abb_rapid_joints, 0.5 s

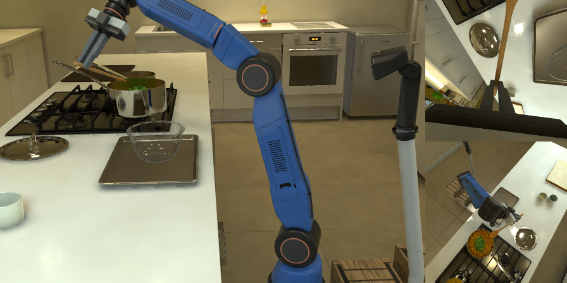R joints 20 9 55 35 92 -80, 936 -140 282, 50 43 -75, -85 43 -31, 12. Camera 573 1334 546, -2 -94 -34, -100 2 -2
MoveAbsJ [19.5,9.5,55.2,35.1,91.6,-80.1], vmax, fine, tool0;
g_MoveTo 11.8;

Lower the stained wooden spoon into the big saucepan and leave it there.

MoveAbsJ [34.4,5.3,64.3,52.7,78.6,-84.1], vmax, fine, tool0;
g_MoveTo 0.0;
